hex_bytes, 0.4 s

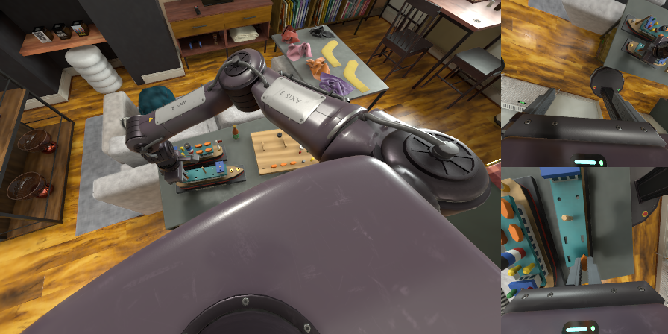R -266 626 251, 0 100 0, 19 0 -98, 11. L -478 244 -10, 0 100 0, 85 0 52, 110. Base. Head -31 65. Camera 743, 0 90 43, 100 0 0

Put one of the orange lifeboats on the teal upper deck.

803800813800800800FFF800800800800800800000800800800800800
